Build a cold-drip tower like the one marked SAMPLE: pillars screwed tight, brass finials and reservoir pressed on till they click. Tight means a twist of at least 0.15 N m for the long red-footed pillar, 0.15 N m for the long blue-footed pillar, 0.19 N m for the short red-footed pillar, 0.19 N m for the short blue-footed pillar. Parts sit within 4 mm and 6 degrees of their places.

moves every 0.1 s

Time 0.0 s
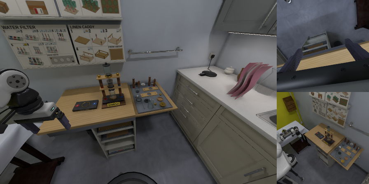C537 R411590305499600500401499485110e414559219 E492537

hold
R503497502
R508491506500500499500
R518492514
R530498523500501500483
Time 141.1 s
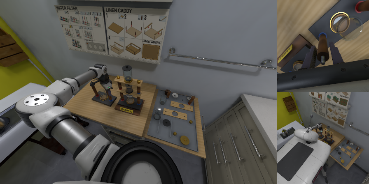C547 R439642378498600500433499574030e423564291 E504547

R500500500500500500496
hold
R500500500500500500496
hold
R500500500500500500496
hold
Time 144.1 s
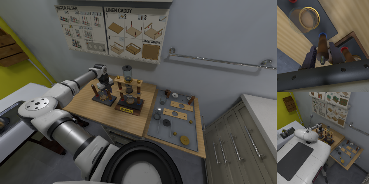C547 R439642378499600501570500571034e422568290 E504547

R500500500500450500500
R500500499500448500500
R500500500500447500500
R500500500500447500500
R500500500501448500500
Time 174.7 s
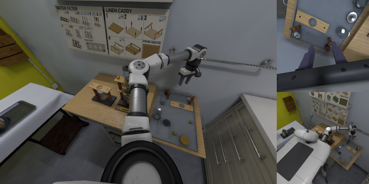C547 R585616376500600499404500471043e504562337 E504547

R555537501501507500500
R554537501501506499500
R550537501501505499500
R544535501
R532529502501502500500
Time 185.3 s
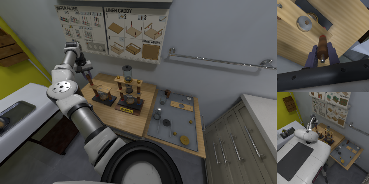C547 R405614392499600500413499450024e434565308 E504547

R499504501500501500500
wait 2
R500502501
R500501501500500500515
R500501501500500500510
hold
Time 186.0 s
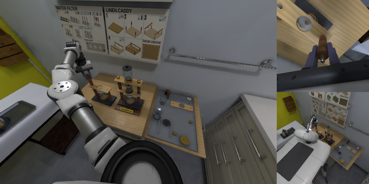C547 R405614392500600499413499451024e434565308 E504547

hold
hold
R500500500
R500499500500496500500
R500499499500476500500
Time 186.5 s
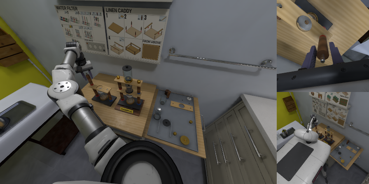C547 R405614392500600500414499448034e435565308 E504547

R501500499501455500500
R500500499501445500500
R500500500500442500500
R500500500500442500500
R500501500500443500500
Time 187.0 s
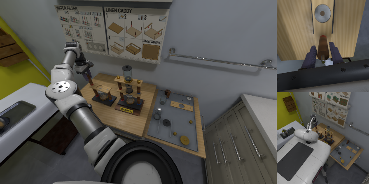C547 R405614392499600500495500400034e434564307 E504547

R500500500500442500500
R500500501500442500500
R500500500501443500500
R500500500501443500500
R500500500500442499500
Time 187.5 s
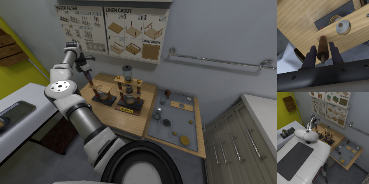C547 R405614392499600500580501439034e434564306 E504547

R500500500500442499500
R500500500500443500500
R500499500500443500500
R500500500500443500500
R500500500500442500500
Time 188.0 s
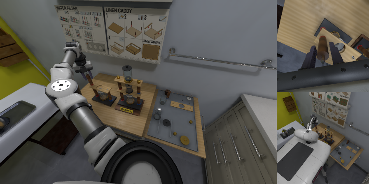C547 R405614392500600500586500551034e434563307 E504547

R500500500500442500500
R500500500500443500500
R500500500500443500500e501495499
R500500500500442500500
R500500500500442500500
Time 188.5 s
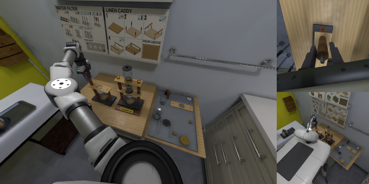C547 R405614392499600500505500600034e435561307 E504547

R500500500500443500500
R500500500500443500500
R500500500500443500500
R500500500500442500500
R500500500500446500495
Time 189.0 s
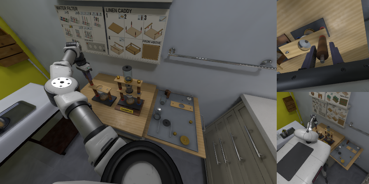C547 R405614392499600500409499542034e435560307 E504547

R500500500500467500500
R500500500500488500500
R500500500
R500500500500500500495
hold
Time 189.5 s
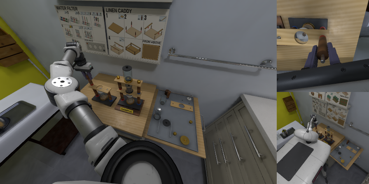C547 R405614392499600500401499513025e435560307 E504547

R500500500500500500495
hold
R500500500500504500500
R500502500500524500500
R500503500500546500500
R500503500500556500500
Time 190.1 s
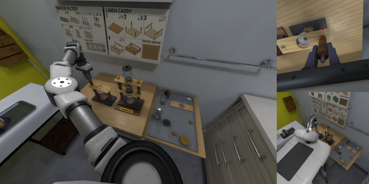C547 R405614392499600500411499546024e435560307 E504547

R500503500500558500500
R500503500500558500500
R499503500500557500500
R499503500500557500500
R499503500500558501500
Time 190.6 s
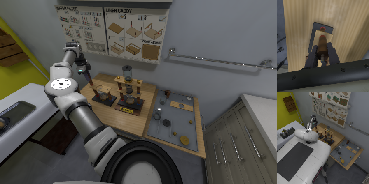C547 R405615392500600500498500600024e434562307 E504547

R499503501500558501500
R499503501500558500500
R499503501500558500500
R499503501500558500500
R499503501500558501500
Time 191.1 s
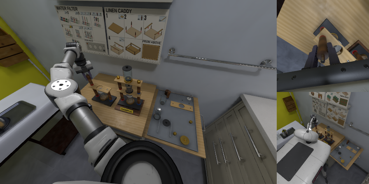C547 R405615392500600500582500557024e434563307 E504547

R500503501500558501500
R500503501500557500500
R500503501500557500500
R500503501500558500500
R500503501500558500500
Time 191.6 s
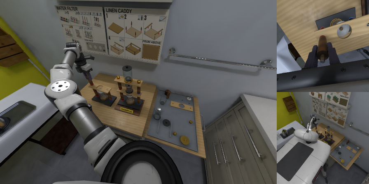C547 R405615392500600500584500446024e434564307 E504547

R500503501500558501500
R500503501500558501500
R500503501500558500500
R500503501500558500500
R500503501500558501500
